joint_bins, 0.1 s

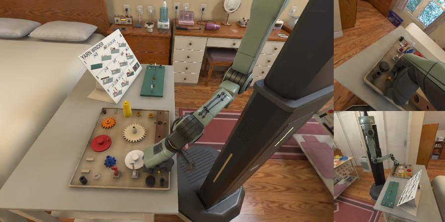R joints -112 -6 100 -21 -73 48, -30 400 8, -6 -13 -99, 39 91 -14, 0, tips 23 43 128, 25 65 130, 8 52 86, -13 48 76. Torso joints 713. Base. Camera -282 526 630, 62 -35 -70, -45 -89 5

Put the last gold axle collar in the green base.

128 128 128 128 128 128 1 128 128 128 128 128 128 128 128 128 128 128 127 128 128 128 128
